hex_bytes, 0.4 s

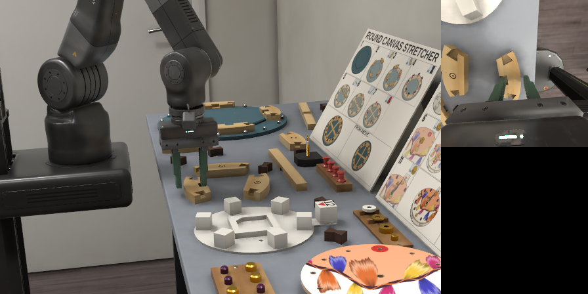R -80 459 1391, 0 100 0, -98 0 -18, 39. Base. Camera 488, -1 27 96, 100 5 0

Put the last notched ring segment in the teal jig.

80A7FB84C800800800A59800800800
